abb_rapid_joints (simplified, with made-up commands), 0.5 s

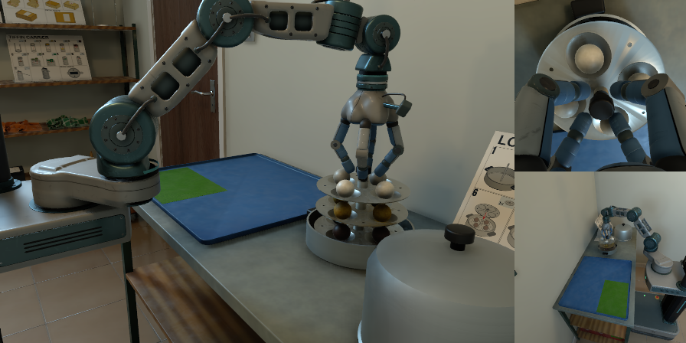R joints 59 -34 36 66 2 78 -150, 574 -338 1000, 0 0 -100, -56 83 0, 39, tips 0 -29 157, 29 0 157, 0 29 157, -29 0 157. Torso joints 582. Base. Camera -79 -905 1243, 54 79 -29, 83 -56 1
MoveAbsJ [58.7,-34.4,36.0,65.7,1.5,78.3,-149.9], v10, fine, tool0;
g_MoveTo 39.2;
Set_thumb [0.0,-28.9,157.2];
Set_index [29.5,0.0,157.2];
Set_middle [0.0,29.3,157.1];
Set_ring [-29.0,0.0,157.3];
Set_torso [581.7];
Set_base [0.0,0.0,0.0];

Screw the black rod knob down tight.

MoveAbsJ [58.6,-34.4,36.0,65.7,1.6,78.3,-149.8], v10, fine, tool0;
g_MoveTo 28.8;
Set_thumb [0.0,-20.7,157.2];
Set_index [21.6,0.0,157.2];
Set_middle [0.0,27.0,157.3];
Set_ring [-21.1,0.0,157.2];
